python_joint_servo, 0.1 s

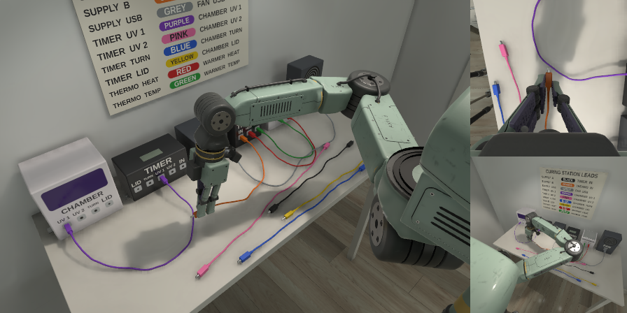R joints 49 94 -82 124 100 -83 -11, 614 141 76, 2 21 -98, 100 -6 0, 11. Torso joints 593. Base. Camera 156 394 647, 61 -48 -63, -63 -77 -3
arm.servo_j([0.859, 1.640, -1.423, 2.166, 1.750, -1.444, -0.193])
arm.gripper.move(0.011)
torso.move(0.593)
base.move(0.000, 0.000, 0.000)

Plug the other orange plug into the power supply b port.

arm.servo_j([0.925, 1.674, -1.409, 2.140, 1.745, -1.437, -0.009])
arm.gripper.move(0.000)
torso.move(0.591)
